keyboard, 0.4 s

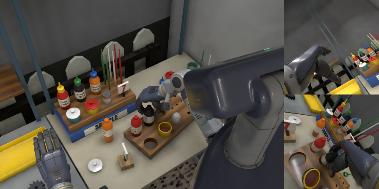R 27 970 768, 0 100 0, -93 0 36, 35, tips 15 20 124, 24 71 125, 6 70 125, -10 43 56, -22 42 51. L -255 816 506, -35 50 79, 20 87 -46, 96, tips 15 12 123, 21 -106 124, 4 -106 125, -13 -107 122, -28 -104 102. Base. Camera 1070, 0 75 66, 100 0 0

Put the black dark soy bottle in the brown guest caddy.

R> r16 z8 thumb -1 -17 3 index 1 10 1 middle 0 10 2
